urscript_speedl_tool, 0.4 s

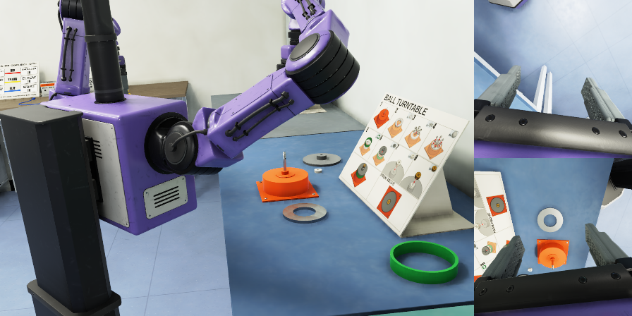R 143 198 1055, 0 100 0, -96 0 -29, 94. L -423 227 1552, 0 100 0, -73 0 69, 94. Base. Camera 1385, -2 30 96, 100 7 0

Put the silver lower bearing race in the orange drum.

speedl(in_tool([0.002, 0.002, 0.000, 0.00, 0.00, 0.00]), a=5) # right
rq_move(0) # right
speedl(in_tool([-0.003, -0.002, 0.000, 0.00, 0.00, 0.00]), a=5) # left
rq_move(0) # left
set_base([0.040, 0.002, 0.223])
